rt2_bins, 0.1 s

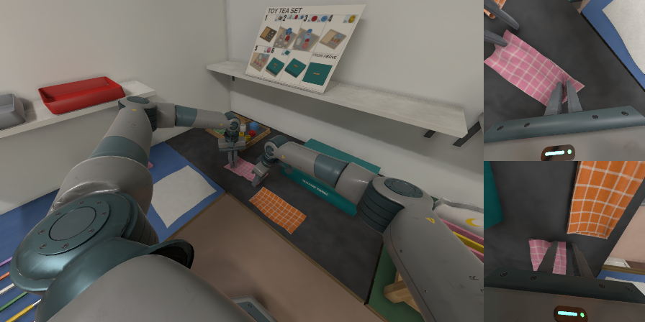R 571 312 778, 2 27 -96, -100 8 0, 34. L 589 480 774, -1 -2 -100, -74 68 0, 12. Base. Head 38 42. Camera 122 55 1380, 58 46 -67, 62 -79 0

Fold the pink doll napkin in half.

0 125 129 128 128 128 128 188 127 129 128 128 128 128 219 128 128 128 128 128
